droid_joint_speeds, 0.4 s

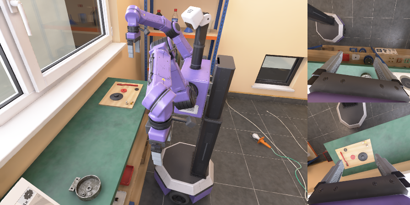R joints 144 1 75 60 94 134 -170, 422 41 1173, 0 0 -100, 0 100 0, 94. L joints 156 7 -99 97 51 -101 -74, 94 621 1063, -8 -8 -99, 3 100 -8, 94. Torso joints 620. Base. Camera 19 1017 1528, 22 -79 -57, -96 -28 2

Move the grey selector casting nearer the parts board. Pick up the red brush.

[0.00, 0.00, 0.00, 0.00, 0.00, 0.00, 0.00, 0.00, -0.11, 0.35, 0.73, -0.33, -0.45, -0.06, 0.49, 0.00, 0.000, 0.000, 0.000, 0.000]
